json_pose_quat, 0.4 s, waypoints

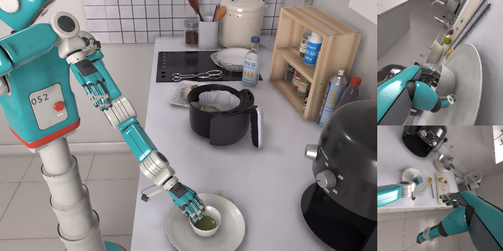R 299 31 321, 0 0 -100, 100 0 0, 63, tips 10 -8 81, 14 69 82, 3 70 83, -8 70 80, -19 69 68. L 524 99 31, 46 11 -88, -89 13 -44, 31, tips 10 -11 82, 14 -51 83, 2 -51 83, -9 -52 80, -18 -53 72. Camera 866 -283 696, -55 59 -59, 74 68 0
{"right": {"position": [0.299, 0.031, 0.321], "rotation": [0.000, -0.707, -0.707, 0.002], "gripper": 0.063, "thumb": [0.010, -0.008, 0.081], "index": [0.014, 0.069, 0.082], "middle": [0.003, 0.070, 0.083], "ring": [-0.008, 0.070, 0.080], "little": [-0.019, 0.069, 0.068]}, "left": {"position": [0.524, 0.099, 0.031], "rotation": [0.214, -0.650, 0.720, -0.114], "gripper": 0.031, "thumb": [0.010, -0.011, 0.082], "index": [0.014, -0.051, 0.083], "middle": [0.002, -0.051, 0.083], "ring": [-0.009, -0.052, 0.080], "little": [-0.018, -0.053, 0.072]}}

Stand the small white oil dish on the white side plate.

{"right": {"rotation": [0.000, -0.707, -0.707, 0.001]}, "left": {"position": [0.504, 0.096, 0.079], "thumb": [0.011, -0.011, 0.082], "index": [0.015, -0.051, 0.083]}}
